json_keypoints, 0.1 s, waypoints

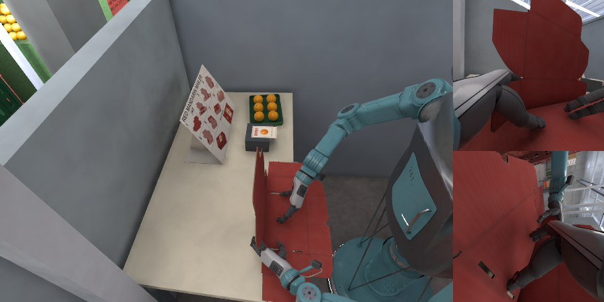R 506 -48 14, 61 0 -79, 2 100 2, 96, tips 15 -12 123, 20 107 123, 4 106 125. L 548 102 32, 15 -85 -50, -92 6 -39, 69, tips 15 -5 125, 21 -90 125, 4 -89 125. Base. Camera 543 503 952, 18 -65 -74, -98 -16 -10
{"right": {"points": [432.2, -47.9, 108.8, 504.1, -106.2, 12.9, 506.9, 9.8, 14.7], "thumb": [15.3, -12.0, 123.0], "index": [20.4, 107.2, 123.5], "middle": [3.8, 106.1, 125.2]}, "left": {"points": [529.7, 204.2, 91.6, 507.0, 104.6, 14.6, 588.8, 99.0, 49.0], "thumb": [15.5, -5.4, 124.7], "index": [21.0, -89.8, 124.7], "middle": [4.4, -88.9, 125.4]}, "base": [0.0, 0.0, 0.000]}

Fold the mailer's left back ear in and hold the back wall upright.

{"right": {"points": [432.1, -48.2, 94.4, 501.6, -104.4, -2.1, 504.8, 3.5, -2.4], "thumb": [26.5, -7.4, 124.2], "index": [27.7, 110.3, 121.4], "middle": [3.9, 106.0, 125.3]}, "left": {"points": [531.6, 203.0, 70.3, 507.2, 103.6, -6.5, 589.2, 97.5, 26.4], "thumb": [15.4, -5.4, 124.7], "index": [21.6, -89.2, 124.8], "middle": [4.3, -89.2, 125.5]}, "base": [0.1, 0.0, 0.000]}
